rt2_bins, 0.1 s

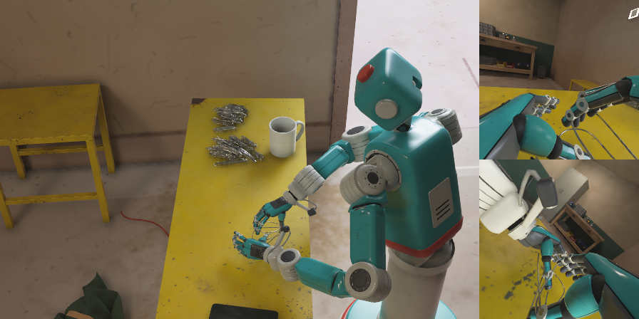R 276 271 569, -5 37 -93, 39 86 32, 56, tips 11 -3 81, 14 64 82, 2 61 83, -9 62 80, -17 59 71. L 304 309 559, 75 -54 -38, -62 -77 -14, 63, tips 10 8 81, 14 -70 82, 3 -70 83, -8 -71 80, -19 -68 68. Camera -598 1127 1857, 57 -50 -65, -67 -74 -2

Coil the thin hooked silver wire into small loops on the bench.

0 130 127 127 128 128 128 0 128 128 128 128 128 128 128 129 128 128 128 128 128 128 128 128 128 128 128 128 128 0 128 128 128 128 128 128 128 128 128 128 128 128 128 128 128
